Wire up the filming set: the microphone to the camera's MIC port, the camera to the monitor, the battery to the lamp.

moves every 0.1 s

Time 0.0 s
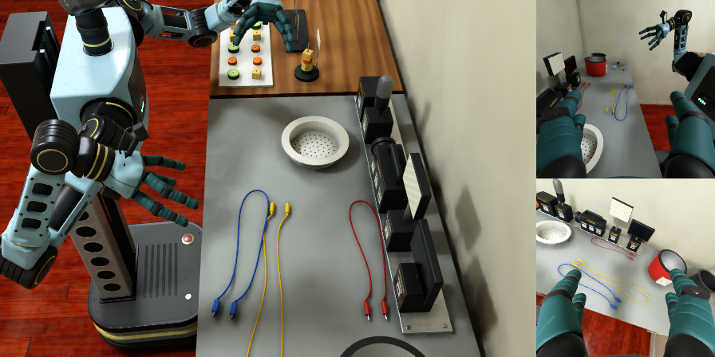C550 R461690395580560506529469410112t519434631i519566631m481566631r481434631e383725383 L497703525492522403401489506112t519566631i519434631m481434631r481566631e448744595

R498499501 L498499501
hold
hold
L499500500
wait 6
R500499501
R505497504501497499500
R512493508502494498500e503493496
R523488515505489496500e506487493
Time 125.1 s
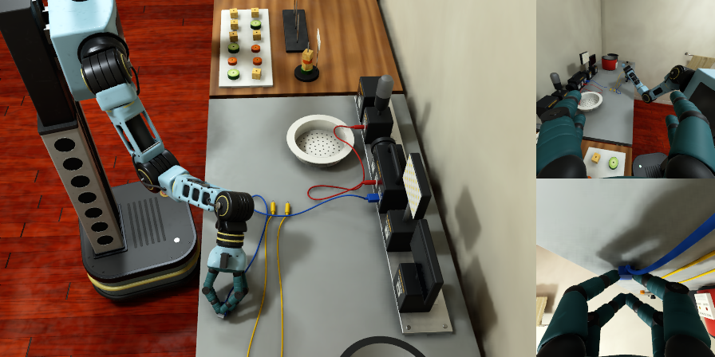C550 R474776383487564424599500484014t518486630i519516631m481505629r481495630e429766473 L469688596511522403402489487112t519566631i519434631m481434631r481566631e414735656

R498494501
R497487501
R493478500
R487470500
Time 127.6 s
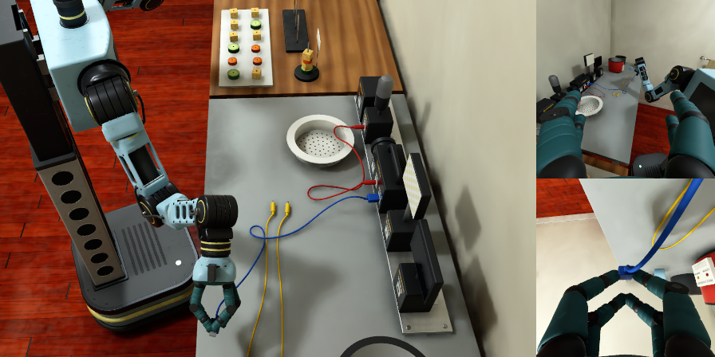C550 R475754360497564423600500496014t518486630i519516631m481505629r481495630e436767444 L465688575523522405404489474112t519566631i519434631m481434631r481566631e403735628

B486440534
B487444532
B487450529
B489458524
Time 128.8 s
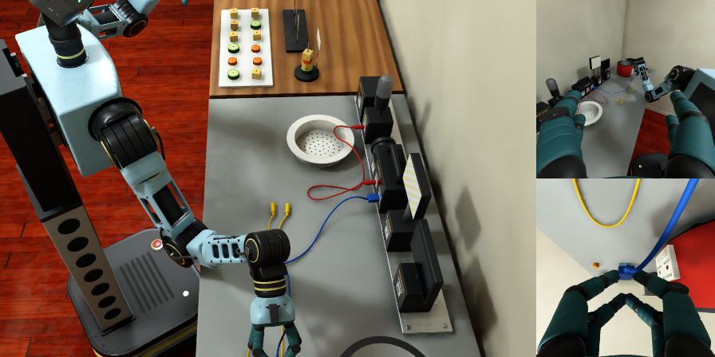C550 R503754341508564424599500510014t518486630i519516631m481505629r481495630e453767418 L464688553536522409409489461112t519566631i519434631m481434631r481566631e395735596

hold
hold
hold
R496494503500496500500
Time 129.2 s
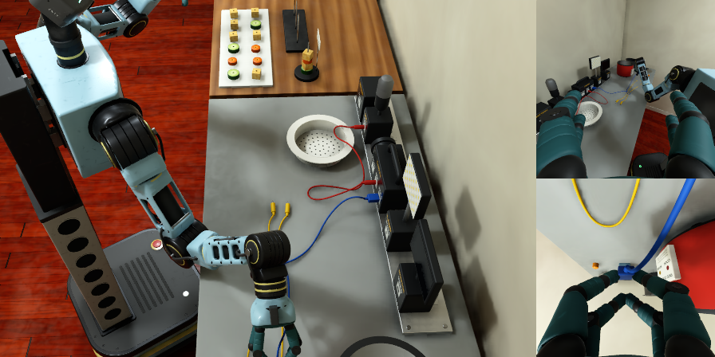C550 R504754341508564424599500510014t518486630i519516631m481505629r481495630e453767418 L464688552536522409409489461112t519566631i519434631m481434631r481566631e395735596

R494489506500492500500
R498485515500486500500
R506483525500480500500
R515485533500476500500
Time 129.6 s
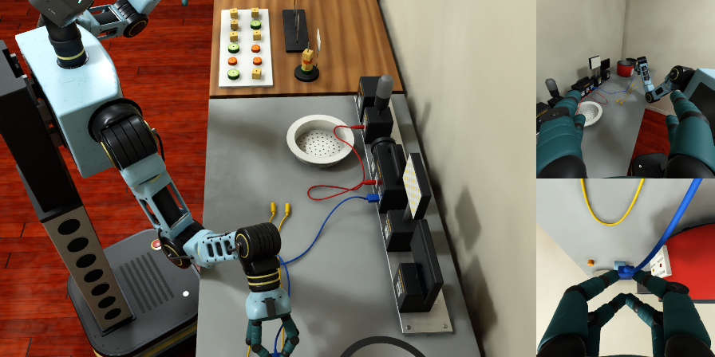C550 R504750344517564425597500522014t518486630i519516631m481505629r481495630e451768419 L464688552536522409409489461112t519566631i519434631m481434631r481566631e395735596

R521489536500475500500
R526492536500474500500
R528495535500474500500
R530497534500473499500
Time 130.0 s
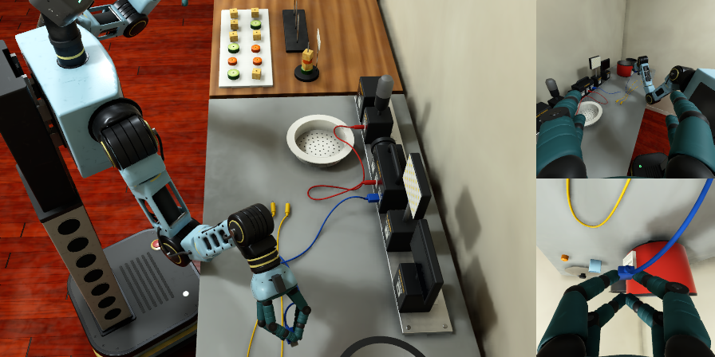C550 R512748356536565433588500548014t518486630i519516631m481505629r481495630e450769421 L464688552536522409409489461112t519566631i519434631m481434631r481566631e395735596

R530498534500473499500
R531499533500473499500
R532500533500473500500
R533502532500473500500
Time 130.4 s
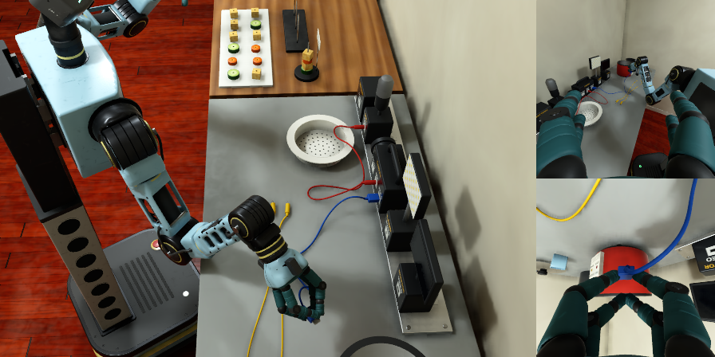C550 R522747367554564446570500571014t518486630i519516631m481505629r481495630e450769422 L464688552536522409409489461112t519566631i519434631m481434631r481566631e395735596

R534502530500473499500
R535503530500473499500
R535504529500474499500
R535505527500474499500
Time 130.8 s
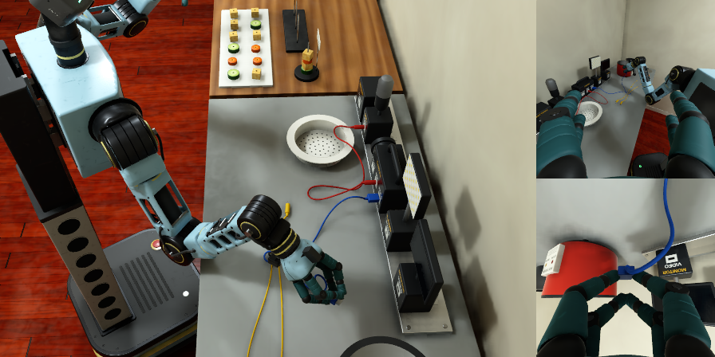C550 R534749376567564464547500588014t518486630i519516631m481505629r481495630e451769421 L464688552536522409409489461112t519566631i519434631m481434631r481566631e395735596

R536507526500473500500e510494496
R537507524500473500500e513493495
R538509522500473500500
R537510519500475499500
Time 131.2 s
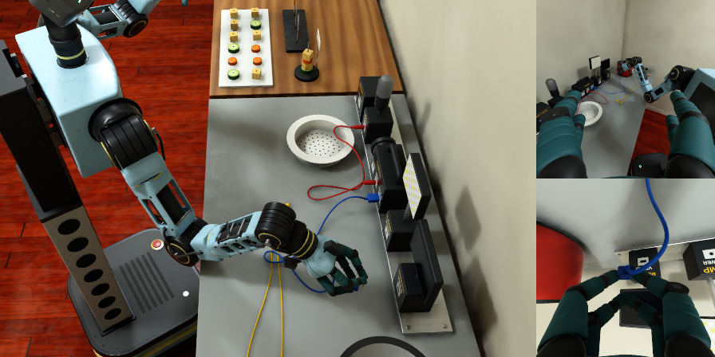C550 R546751385575565484520500598014t518486630i519516631m481505629r481495630e455767419 L464688552536522409409489461112t519566631i519434631m481434631r481566631e395735596

R535511516500477499500
R529509511500482499500
R523508506500488499500
R514505503
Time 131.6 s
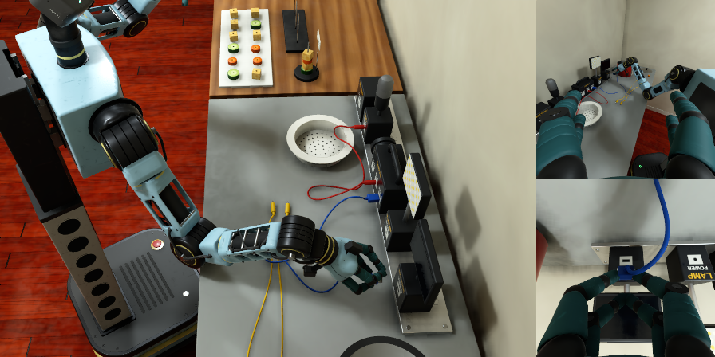C550 R556755389576564500499500600014t518486630i519516631m481505629r481495630e458763416 L464688552536522409409489461112t519566631i519434631m481434631r481566631e395735596

R508503501
R503501501500499500500
hold
hold
